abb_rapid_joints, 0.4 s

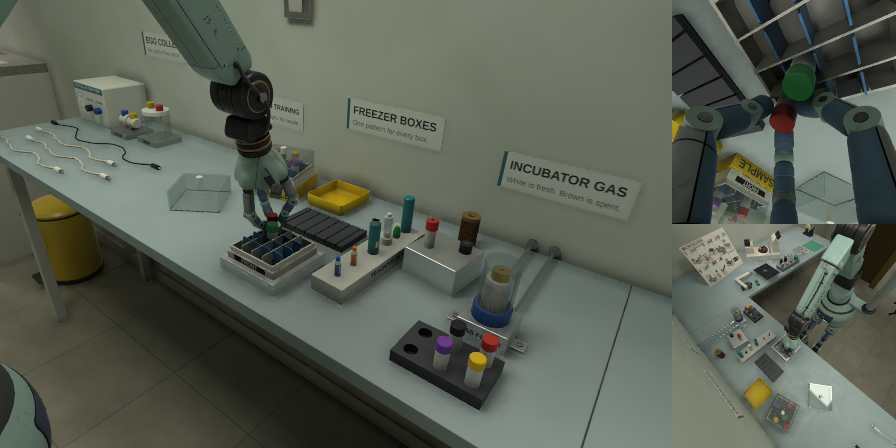R joints -4 25 110 0 22 -121, 503 44 76, 24 3 -97, -57 81 -11, 22, tips 0 -19 147, 17 9 146, -16 9 146. Torso joints 247. Base. Camera -2 -529 469, 68 56 -47, 65 -76 4
MoveAbsJ [-4.5,25.4,109.5,0.0,22.1,-121.4], vmax, fine, tool0;
g_MoveTo 21.9;
Set_thumb [0.0,-18.7,146.9];
Set_index [16.9,9.3,146.4];
Set_middle [-16.4,9.5,146.2];
Set_torso [247.0];
Set_base [0.0,0.0,0.0];

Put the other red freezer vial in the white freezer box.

MoveAbsJ [-4.5,25.3,109.5,0.0,22.2,-121.4], vmax, fine, tool0;
g_MoveTo 28.9;
Set_thumb [0.0,-22.2,146.8];
Set_index [19.0,10.3,146.4];
Set_middle [-18.4,10.5,146.2];
Set_base [-0.1,0.0,0.0];
